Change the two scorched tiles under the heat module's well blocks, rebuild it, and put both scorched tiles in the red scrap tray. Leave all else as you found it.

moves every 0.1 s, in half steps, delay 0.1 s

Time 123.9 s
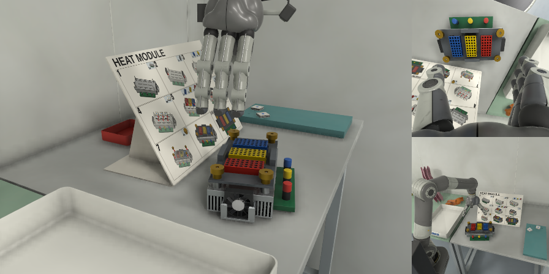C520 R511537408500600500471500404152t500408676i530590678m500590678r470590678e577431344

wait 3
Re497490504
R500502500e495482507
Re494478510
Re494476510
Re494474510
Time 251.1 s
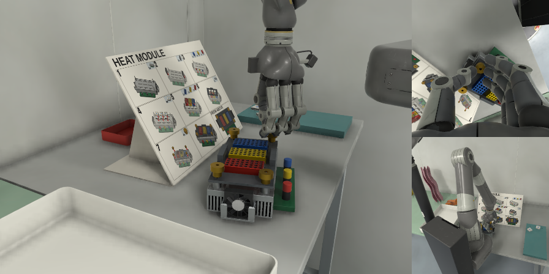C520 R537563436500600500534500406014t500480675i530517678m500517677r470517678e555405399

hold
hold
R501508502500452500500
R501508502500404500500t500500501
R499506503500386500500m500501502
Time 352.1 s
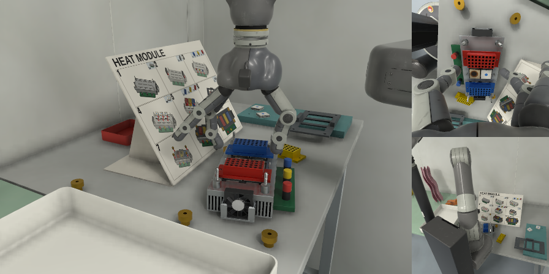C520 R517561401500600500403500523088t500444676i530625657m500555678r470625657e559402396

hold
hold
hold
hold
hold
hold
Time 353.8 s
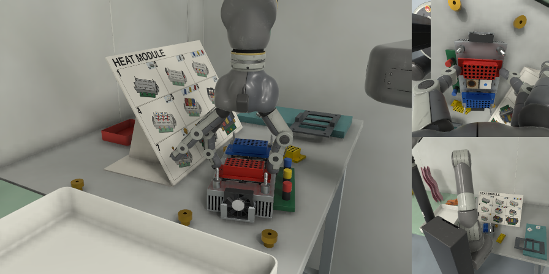C520 R517569401500600500403500522077t500449676i530625657m500549678r470625657e551407397

Rt500501500m500498500
Rt500504499i500497503m500493499r500497503
Rt500509498i500493506m500484497r500493506
Rt500514498i500493506m500478496
Ri500492506m500480496r500492506
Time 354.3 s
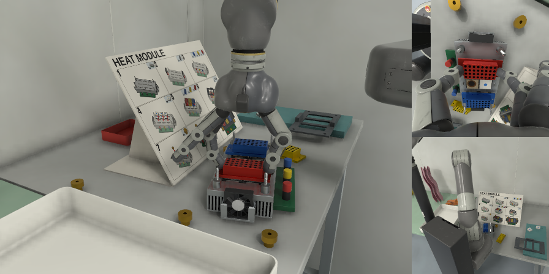C520 R517569401500600500403500522069t500452676i530619661m500544678r470619662e551407397

R500492500t500517498i500492506m500477496r500492506
R500480500i500492506r500492506
R500468500i500492505r500492505
R500460500i500492505m500476495r500492505
R500466500i500492505r500492505
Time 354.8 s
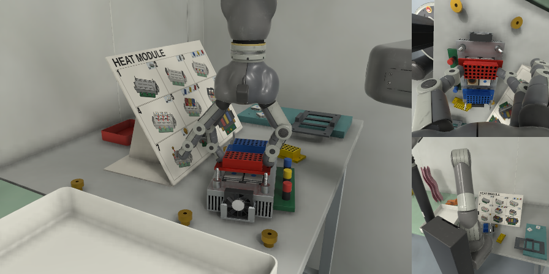C520 R517563401500600500403500523068t500453676i530608670m500545678r470608670e557404397

R500482500i500492505r500492505
Ri500492504r500493504
hold
hold
R494476501i500496502r500498501
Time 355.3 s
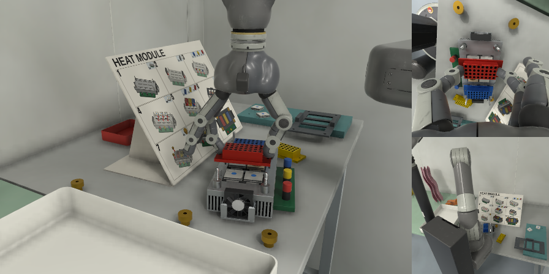C520 R517561401500600500403500522068t500453676i530598675m500545678r470599675e559402396

R480456501
R446462500
R413478501e469516491
R394494504e449528492
R392502503
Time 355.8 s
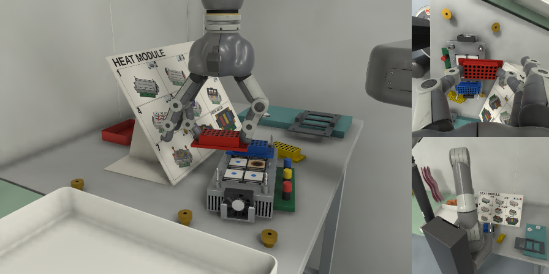C520 R500554401500600500403500522068t500453676i530594677m500545678r470598675e556404395

R398516502
R403532502
R416556502
R437576503
R462590501
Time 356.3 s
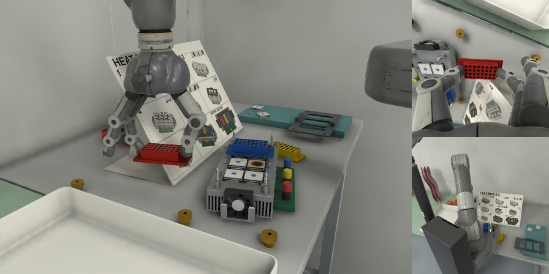C520 R476566402501600500403501522068t500453676i530594677m500545678r470598675e536420395

R482592500
R494574501
R500550500
R503522501
R503506501
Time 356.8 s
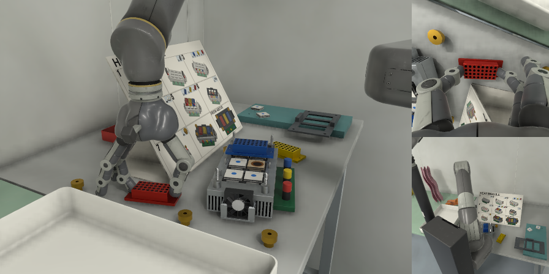C520 R473583401500600500403500522068t500453676i530594677m500544678r470598675e527431396

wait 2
Rt500512498m500482497r500499500
Rt500504500m500494500
Rt500499500m500501500r500501500
Rt500498500m500502500r500501500
Rt500497500m500503500
Rt500496500m500503500
Rt500491500i500515492m500507500r500513492
Rt500493500i500522487r500515491
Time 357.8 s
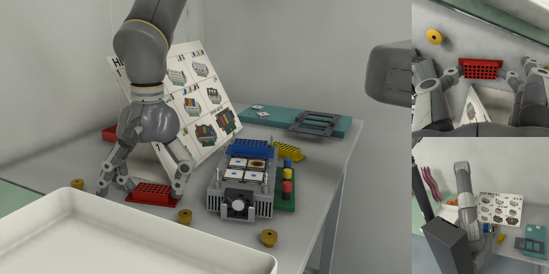C520 R473583402500600500403500522076t500449676i530595677m500549678r470598675e527431396

Ri500523486r500516490
Rt500498500i500516489r500514490
Ri500510492r500511491
Ri500505495r500509493
Ri500503497
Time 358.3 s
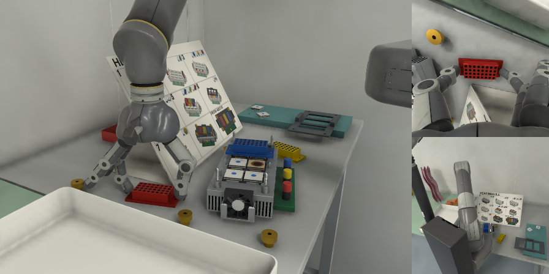C520 R473583402500600500403500522087t500443676i530622660m500554678r470620661e527431396

Ri500504496r500503497
Ri500503497
hold
Ri500503497
Ri500503497
R500498500i500503497
Ri500503497
Ri500507494
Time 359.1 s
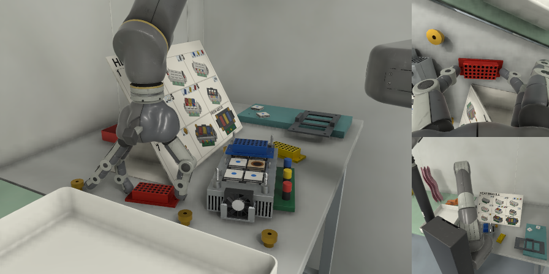C520 R473583402500600500403500522087t500443676i530618663m500554678r470624657e527431396

hold
hold
R500482500
R500460500
R503442501
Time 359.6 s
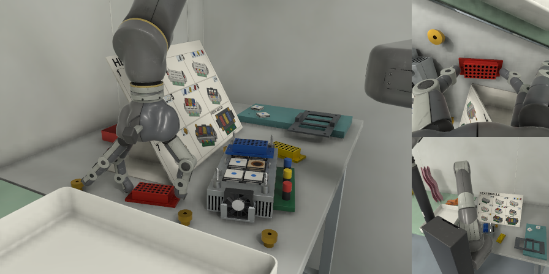C520 R473580402500600500403500522087t500443676i530625657m500554678r470624657e529428396

R507430501
R512418501
R519410502
R537412502
R555424503
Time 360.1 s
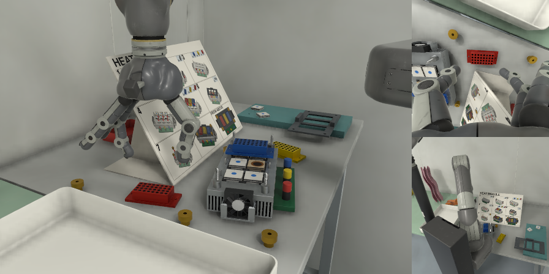C520 R476559402499600500403499522087t500443676i530625657m500554678r470624657e543413395

R575450507
R589476509
R594492518
R591498530
R588500545
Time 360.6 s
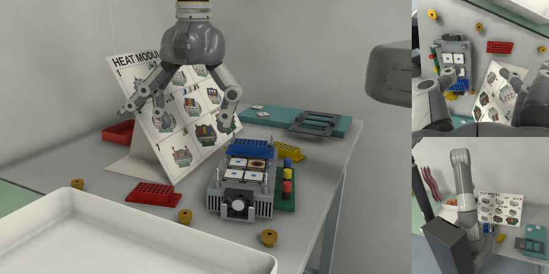C520 R499549405499600500403499522087t500443676i530625657m500554678r470624657e561401397

R581502558
R572502567
R563506571
R553526565
R542546553
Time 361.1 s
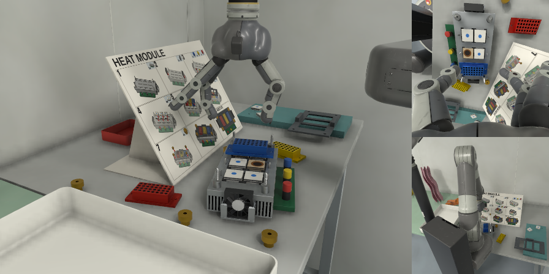C520 R519550422499600500403499522087t500443676i530625657m500554678r470624657e568399405

R525552532
R509546513
R503526501
hold
hold
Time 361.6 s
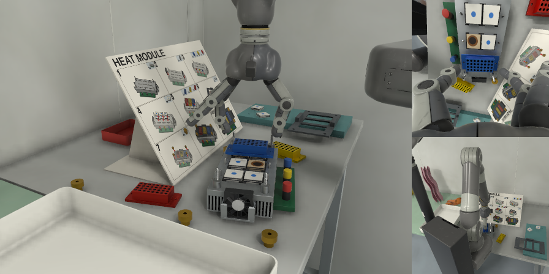C520 R523561428500600500403500522087t500443676i530625657m500554678r470624657e562403410

R500500500
hold
R500500500
hold
hold
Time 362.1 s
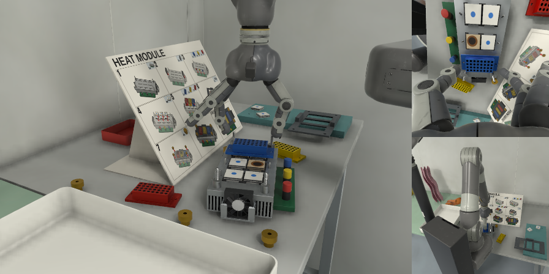C520 R523561428500600500403500522087t500443676i530625657m500554678r470624657e562403410

hold
R500520500
R502538499
R501538502
R501528502
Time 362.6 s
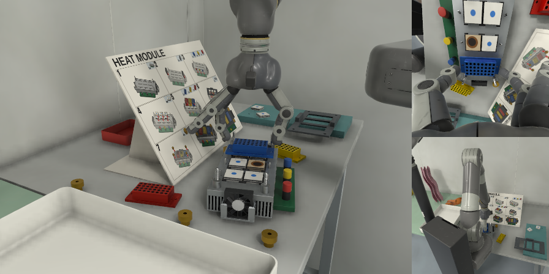C520 R523567428500600500403500522087t500443676i530625657m500554678r470624657e556406412

R502514499
hold
hold
hold
Rt500508500m500492500
Rt500512500m500488500
